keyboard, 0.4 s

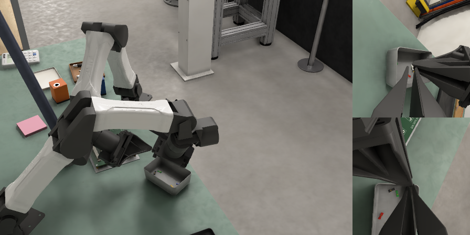R -62 830 877, -18 83 52, 37 -43 82, 5. L -84 828 883, 79 61 -5, 47 -66 -59, 9. Camera 916, 0 63 78, 100 0 0

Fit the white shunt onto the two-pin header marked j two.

R> x2 L> d1 s1 x7
